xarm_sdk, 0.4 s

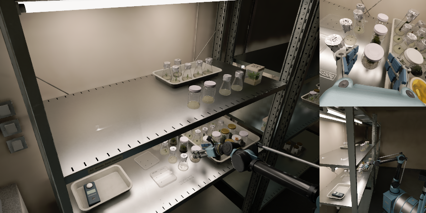R 766 420 1016, 50 65 -57, 80 -61 0, 89. Camera -370 480 1960, 86 15 -49, 17 -98 1
arm.set_servo_cartesian([766.1, 420.5, 1015.9, -179.7, -55.2, 52.5])
arm.set_gripper_position(629)

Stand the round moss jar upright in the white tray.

arm.set_servo_cartesian([784.4, 445.6, 994.2, -179.6, -55.1, 52.5])
